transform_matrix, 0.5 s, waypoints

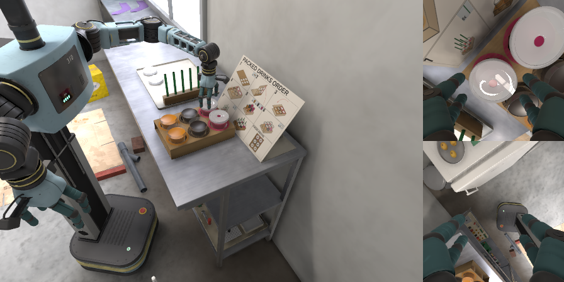R 308 -413 1188, 0 0 -100, -100 -9 0, 84, tips 18 -50 132, 19 50 131, -19 50 131, -19 -50 131. L 532 304 1022, 0 0 -100, -17 -98 0, 85, tips 19 51 131, 19 -50 131, -19 -51 131, -19 51 131. Base. Camera 673 -648 1698, -9 71 -70, 99 14 1
right matrix: 0.091 -0.996 -0.003 0.308 -0.996 -0.091 0.005 -0.413 -0.005 0.003 -1.000 1.188; gripper: 0.084; thumb: 0.018 -0.050 0.132; index: 0.019 0.050 0.131; middle: -0.019 0.050 0.131; ring: -0.019 -0.050 0.131
left matrix: 0.985 -0.174 0.001 0.532 -0.174 -0.985 0.001 0.304 0.001 -0.001 -1.000 1.022; gripper: 0.085; thumb: 0.019 0.051 0.131; index: 0.019 -0.050 0.131; middle: -0.019 -0.051 0.131; ring: -0.019 0.051 0.131
base: 0.000 0.000 0.000

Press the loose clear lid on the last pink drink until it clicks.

right matrix: 0.091 -0.996 -0.003 0.308 -0.996 -0.091 0.004 -0.413 -0.004 0.003 -1.000 1.188; middle: -0.019 0.050 0.132
left matrix: 0.985 -0.173 -0.001 0.532 -0.173 -0.985 0.002 0.304 -0.001 -0.002 -1.000 1.026; gripper: 0.072; thumb: 0.019 0.041 0.131; index: 0.019 -0.042 0.131; middle: -0.019 -0.043 0.131; ring: -0.019 0.041 0.131
